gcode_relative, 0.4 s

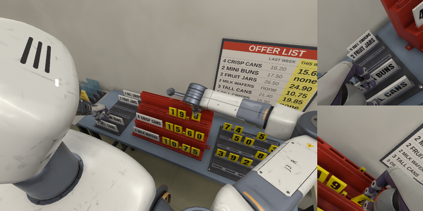R 571 -90 1019, 4 0 -100, 100 0 4, 2, tips 15 35 125, 23 51 126, 6 52 125, -10 42 59, -22 41 53. L 452 415 886, 4 0 -100, -100 1 -4, 26, tips 15 -26 124, 24 -67 126, 7 -67 125, -10 -40 66, -22 -39 59. Base. Camera 25 -206 1571, 64 37 -67, 44 -90 -8

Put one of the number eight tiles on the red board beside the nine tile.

T1 G91 G1 X4.3 Y7.6 Z-7.7 A0.3 B-0.4 C0.4 S0.4
T2 G91 G1 X0.0 Y0.0 Z0.0 A0.0 B0.0 C0.0 S26.2
